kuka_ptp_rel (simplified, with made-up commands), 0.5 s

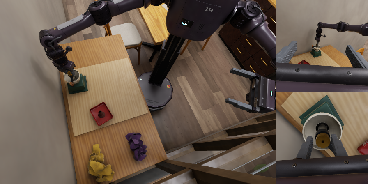R joints 60 58 -51 18 -79 -16 45, 438 -660 1012, 0 1 -100, 2 100 1, 41. L joints 73 52 -46 84 -64 60 -122, 529 118 1463, -12 -99 -7, -99 12 7, 110. Torso joints 931. Base. Camera 818 -190 1852, -41 0 -91, -24 97 11

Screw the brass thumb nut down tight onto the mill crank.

R: PTP_REL {A1 1.50, A2 1.60, A3 -10.17, A4 3.95, A5 0.77, A6 8.02, A7 -53.78}
L: PTP_REL {A1 -0.05, A2 0.02, A3 0.07, A4 0.08, A5 0.03, A6 -0.04, A7 0.06}
